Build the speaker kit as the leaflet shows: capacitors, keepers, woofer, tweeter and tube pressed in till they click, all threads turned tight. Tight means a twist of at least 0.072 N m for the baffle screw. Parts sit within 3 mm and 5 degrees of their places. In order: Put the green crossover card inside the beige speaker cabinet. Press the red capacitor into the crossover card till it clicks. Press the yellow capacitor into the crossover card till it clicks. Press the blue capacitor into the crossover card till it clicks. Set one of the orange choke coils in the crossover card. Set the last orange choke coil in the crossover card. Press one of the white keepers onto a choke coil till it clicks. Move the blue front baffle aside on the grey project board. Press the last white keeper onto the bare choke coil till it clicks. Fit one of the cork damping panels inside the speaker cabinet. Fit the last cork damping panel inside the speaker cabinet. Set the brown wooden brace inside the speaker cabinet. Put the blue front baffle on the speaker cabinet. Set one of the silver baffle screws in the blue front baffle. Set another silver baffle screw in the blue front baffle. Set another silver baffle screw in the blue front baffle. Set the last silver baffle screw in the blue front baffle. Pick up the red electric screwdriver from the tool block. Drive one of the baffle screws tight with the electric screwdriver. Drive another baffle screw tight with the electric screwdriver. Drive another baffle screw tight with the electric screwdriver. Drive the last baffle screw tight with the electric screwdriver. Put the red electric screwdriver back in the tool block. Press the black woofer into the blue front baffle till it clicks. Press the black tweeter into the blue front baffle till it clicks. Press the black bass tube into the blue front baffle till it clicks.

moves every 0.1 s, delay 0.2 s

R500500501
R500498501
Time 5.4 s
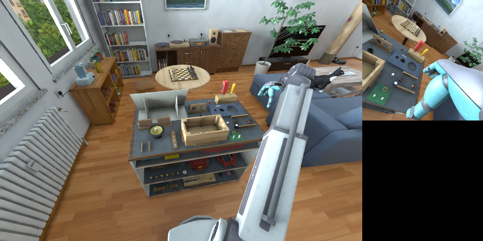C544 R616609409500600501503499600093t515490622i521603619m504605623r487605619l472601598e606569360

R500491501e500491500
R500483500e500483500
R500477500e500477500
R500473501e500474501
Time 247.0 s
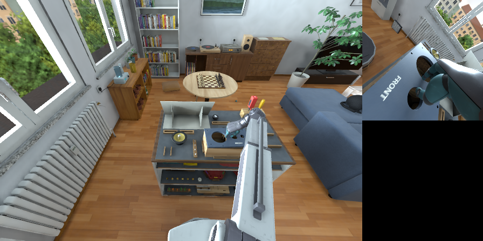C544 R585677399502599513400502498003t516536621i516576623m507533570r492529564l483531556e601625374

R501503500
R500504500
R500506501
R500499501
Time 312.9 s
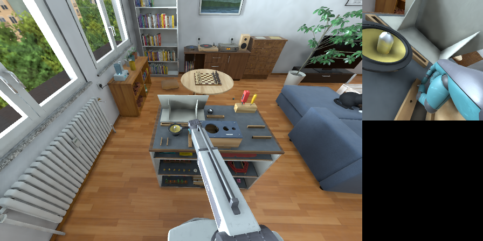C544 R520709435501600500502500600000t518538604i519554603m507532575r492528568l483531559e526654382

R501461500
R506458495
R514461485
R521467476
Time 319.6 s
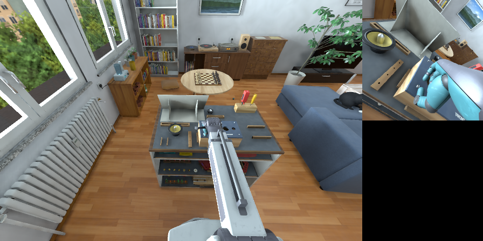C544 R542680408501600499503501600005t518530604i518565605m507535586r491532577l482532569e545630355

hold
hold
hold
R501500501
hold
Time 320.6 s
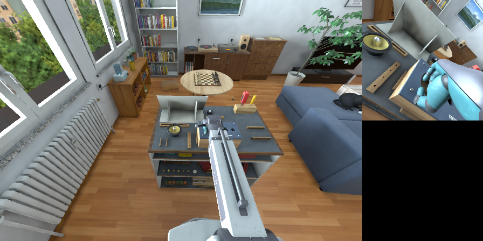C544 R544676410501600500503500600005t518531604i518565605m507536587r491532578l482532570e546626356

B546467500
B550465500
B553463500
B554462500
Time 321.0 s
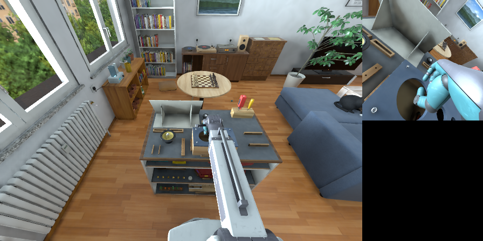C544 R543676411501600499503501600005t518531604i518565605m507536587r491532578l482532570e544626355

B551463500
B547466499
B542470499
B535476500
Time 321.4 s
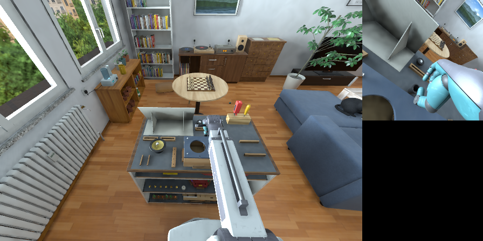C545 R544677408501600499503501600005t518531604i518565605m507536587r491532578l482532570e544626353

B526482500
B516488500
B507495500
hold
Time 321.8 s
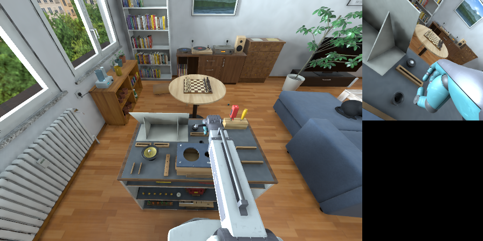C543 R543675410500600499502501600005t518531604i518565605m507536587r491532578l482532570e546624356

hold
hold
hold
hold
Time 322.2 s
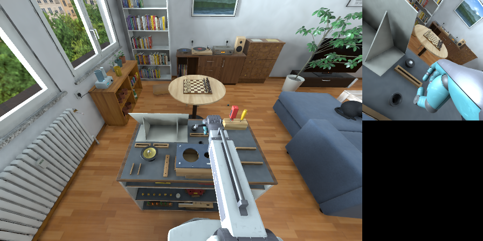C543 R543675409501600499502501600005t518531604i518565605m507536587r491532578l482532570e546624357

Rt500496504i499505506m499503504
Rt501485513i499517514m498516522
Rt500472516i502529514m498537533
Rt499467512i504529507m500553529
Rt499475505i505518501m502547515
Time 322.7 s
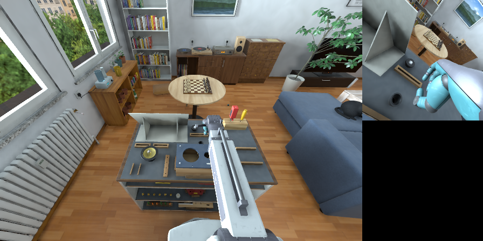C543 R542675409501600499502501600015t518526610i517572612m506540595r491532578l482532570e546624357

Rt499485501i504508499m502533503
Ri503505499m501517499
Rt498498500
hold
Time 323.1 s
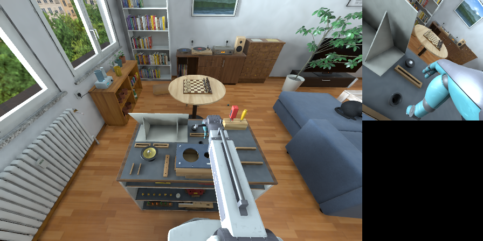C543 R542675409501600499502501600091t517492622i522600620m506597624r491532578l482532570e546624357

R503499503t499503500i500499501m500497500
R510497512t499506500i500495502m500493500
R518494523t500509500i500492502m500491500
R526492533t500510500i500490503m500490500
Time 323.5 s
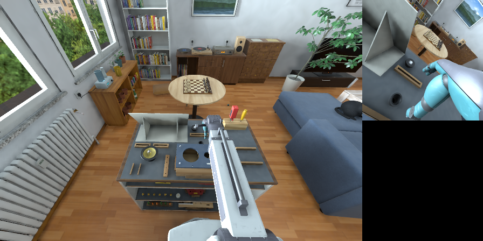C543 R543675410501600499502501600093t515491622i524604619m506604623r491532578l482532570e546624357

R530490538t500508500i500491502m500495500
R532490539i500493502m500495500
R533489538t500504500m500496500
R533488536t500504500i500495501r500499499
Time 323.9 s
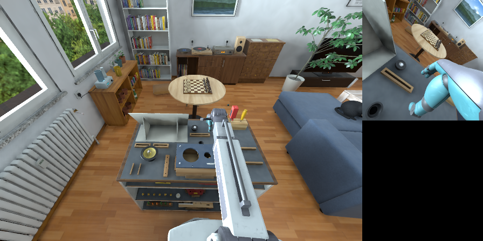C543 R552671422500600499501501600076t515502622i524593622m506593623r491532578l482532570e554621370

R535488535t500516500i499490501m500492500r500499496l501500498
R537487534t499500500i500501500m500499500r500499500l501500501
R537487532t500506500i500499500m500496500r500499500l501500500
R539486529t500493500i500506499m500503500r500500502l500501502
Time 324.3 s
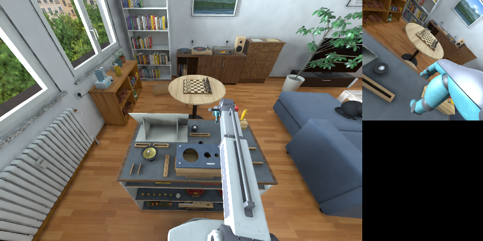C543 R567666438500600499501501600062t515509622i523585623m506588623r491531577l482532569e566617386

R541484526
R542483522
R543483518
R543482512
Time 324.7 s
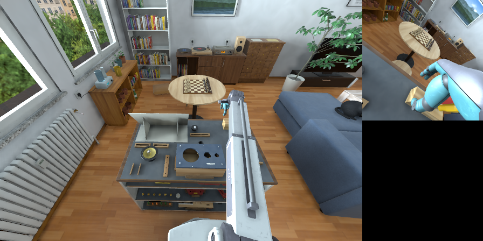C543 R581661450500600499501501600062t515510622i523587623m506587623r491531578l482532570e581611399

R540483507
R532486503500500500500
R522490501
R511495501
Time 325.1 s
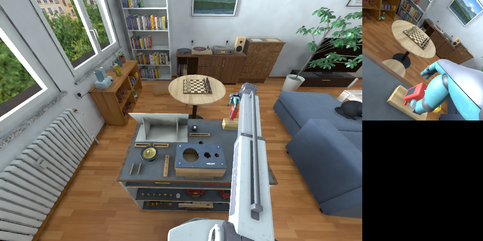C543 R601652457500600499501501600068t515507622i523589623m506589623r491531579l482533570e597605406

hold
R501500500
hold
hold
hold
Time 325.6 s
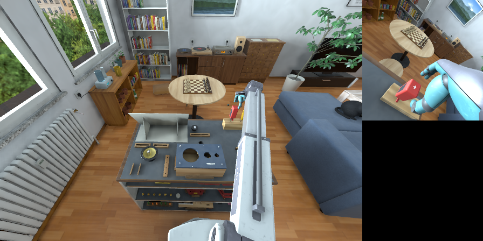C544 R607655453500600499504501600068t515507622i523589623m506589623r491531579l482533570e600608402

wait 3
R500502501
R500513501
R499525502500499500500
R499531503501498500500
R499532503
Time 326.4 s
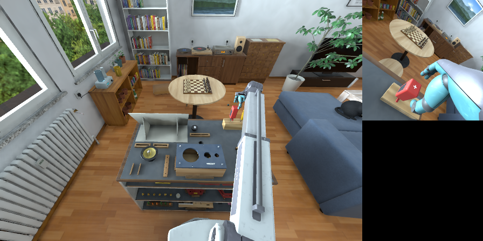C543 R607652458501600499501501600068t515507622i523589623m506589623r491531579l482533570e602605407

R500528502
R500521501500499501500
R500512501
hold
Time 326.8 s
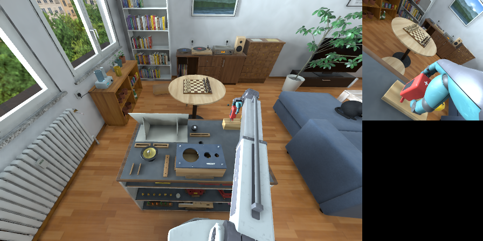C544 R606670454500600500502500600068t515507622i523589623m506589623r491531579l482533570e600621403

hold
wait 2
Rt500503500i500496500m500498500
Rt500506500i500493500m500495500
Ri500493500
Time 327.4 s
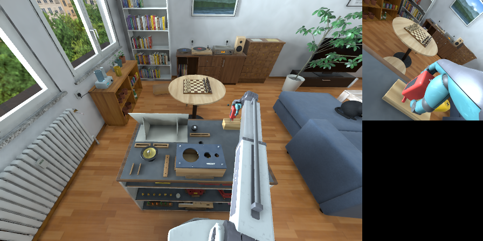C544 R606673455500600500501500600068t515507622i523589623m506589623r491531579l482533570e601624403

Ri500493500m500495500
Ri500493500m500495500
Ri500494500m500495500
Rt500502500i501495500m500495500
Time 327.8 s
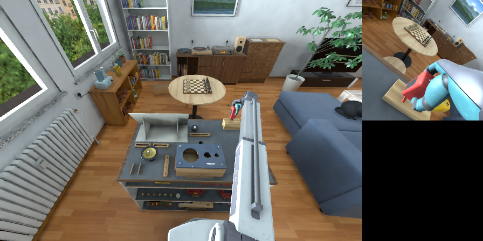C544 R606673455500600500501500600054t515512622i523580623m506583623r491531579l482533570e601624403

Rt500503500i501495500m500495500
Rt500504499m500495500
Rt500504499i500496500m500495500
Rt500504500i500499500m500495500
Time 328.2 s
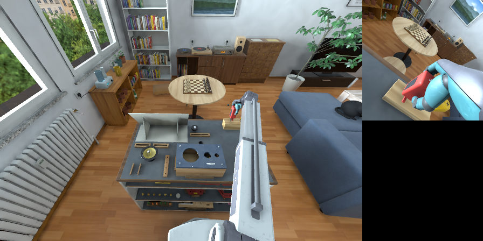C544 R606673455500600500501500600047t515514622i524574623m506577623r491531579l482533570e601624403

Rt500504500i499502500m500495500
Rt500499500m500495500
Rt500510498i499495499m500495498r500500498l501500499
Rt501521495i499488499m500490497r500499496l501499496
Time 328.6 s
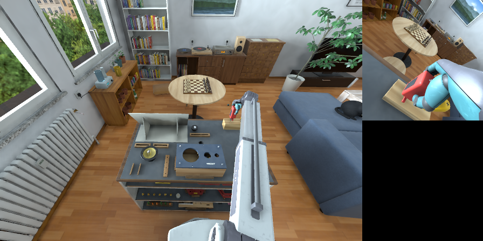C544 R606673455500600500501500600040t515517622i524574623m506572623r491531579l482533570e601624403

Rt502530491i499485498m500487495l502499496
Rm499486495r500499496l502499496
Rt502521494i499489498m499488496r500499496l502500496
Rt502520495r500499496l501499496
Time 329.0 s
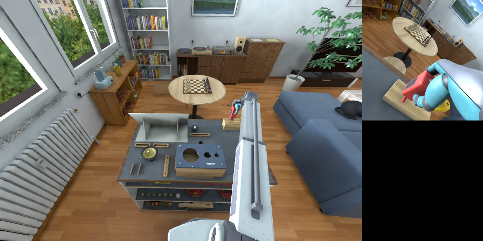C544 R606673455500600500501500600037t515519622i524571623m507571623r492530575l483532567e601624403

Rr500499496l501499496
Rt502521495r500499496l500499496
R500499500r500499496
R500491500m500489496r500499496l500500498
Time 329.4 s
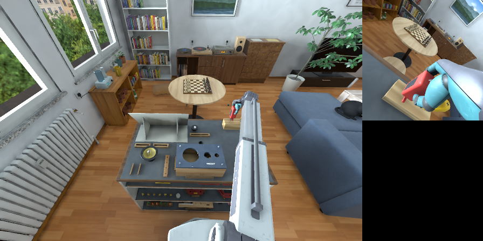C543 R607668459500600500499500600037t515519622i523571623m506571623r492529571l484531561e603619407

R500481500r500499496l500501498
R500473500t502524493i499488498m500488496r500500496
R500469501t502527491i499487497m499486495
R500467501t503530491i498485497m499485495r500500497
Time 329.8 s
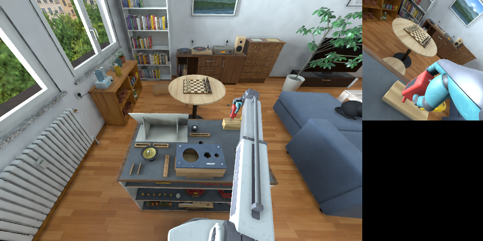C544 R606668454500600500501500600037t515519622i523571623m506571623r492528567l483531558e601620403

R500467501r500500497
R500468500
R501472500t503529490r500501498
R501482500
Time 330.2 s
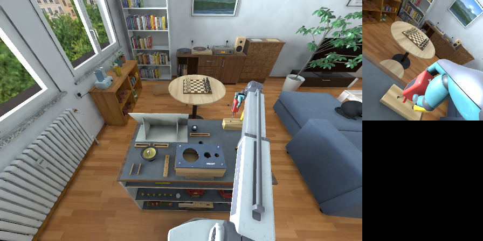C544 R606654455500600500501500600036t515519622i523571623m506571623r492528565l483531557e601609403

hold
hold
hold
B497500500
B488502500
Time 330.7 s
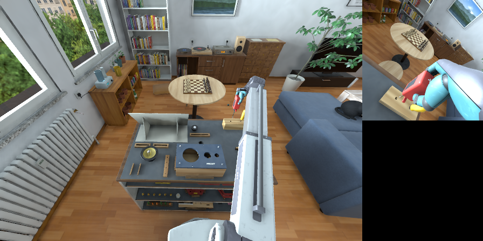C544 R606648455500600500501500600036t516520622i523571623m506571623r492529564l483531557e601602403

B474506500
B461509500
B451510500
B445512500
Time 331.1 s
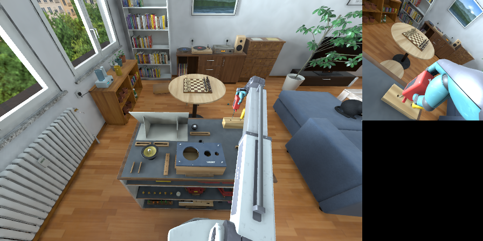C544 R606645452499600499502501600036t516520622i523571623m506571623r492529564l483531557e600597400

B441513499
B441513499
B444512500
Rt501528490l501500500 B450510500
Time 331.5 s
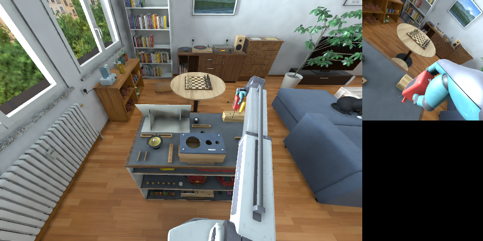C543 R605642457500600500501500600036t516520622i523571623m506571623r492529564l483531557e599596402

B460508500
B474506500
B487503500
hold
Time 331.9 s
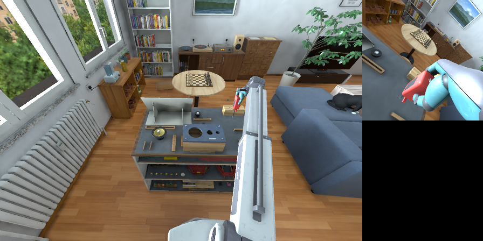C544 R606644455500600500500500600036t515520622i523571623m506571623r492529564l483531556e602598405

hold
hold
hold
hold
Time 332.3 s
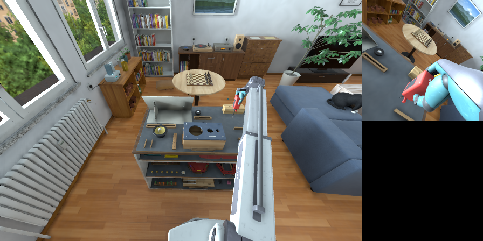C544 R604646463500600500500500600036t515520622i523571623m506571623r492529564l483531556e599599412

hold
R497487498
R492475494500501500500
R480475485500503500500
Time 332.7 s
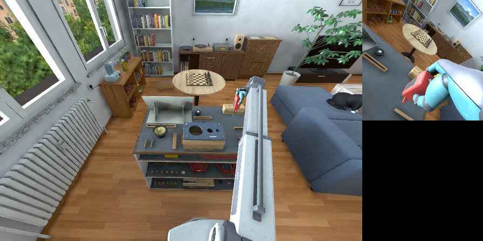C544 R604645463500600500500500600036t515520622i523571623m506571623r492529564l483531556e599599411

R469481477499505500500
R463485473499505500500t503529491
R462486472499505500500
R463487472499505500500
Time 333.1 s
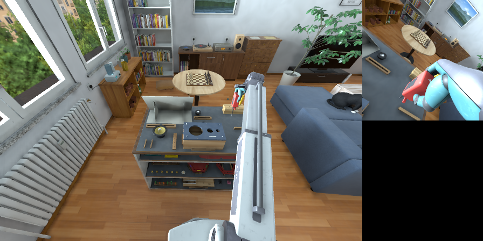C544 R596636457500600500504500600036t515520622i523571623m506571623r492529564l483531556e591592405

R464489473499506500500
R467493476499505500500
R471499479499504500500
R483508487
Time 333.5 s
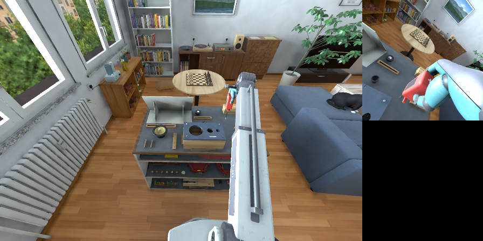C544 R580631444500600499512501599036t515520622i523571623m506571623r492529564l483531556e575587393

R493513495
R499509499
hold
hold
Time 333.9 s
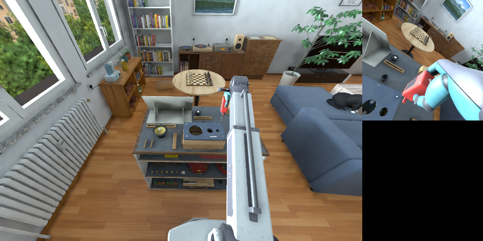C544 R572634438500600498516502599036t515520622i523571623m506571623r492529564l483531556e567590387

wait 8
R500499500
Rt504529491
hold
hold
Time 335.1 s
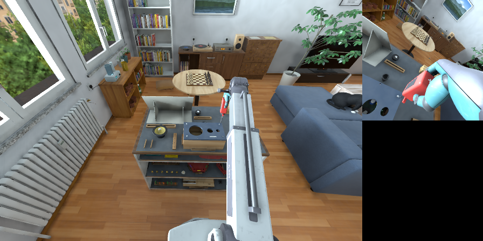C544 R571635438500600498516502599036t515520622i523571623m506571623r492529564l483531556e566591387

R500500501
R500502502
R499503504
R499504504
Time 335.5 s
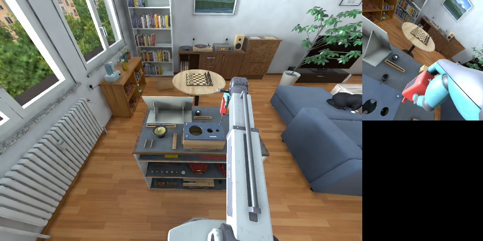C544 R571635438500600498516502599036t516520622i523571623m506571623r492529564l483531556e566591387

R499504503
R499504503
R500504503
R500504502
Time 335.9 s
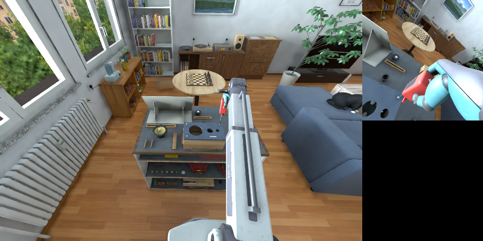C544 R571637439500600498516502599036t516520622i523571623m506571623r492529564l483531556e566592388

R500504501
R500504500
R501503500
R501499500
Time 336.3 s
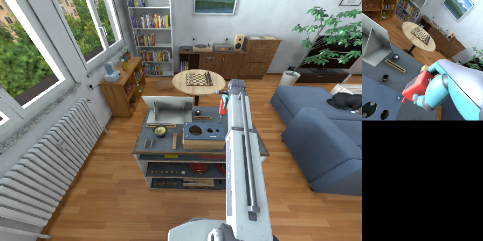C544 R571639440500600498516502599036t516520622i523571623m506571623r492529564l483531556e566594389

hold
Rt502528491
hold
hold
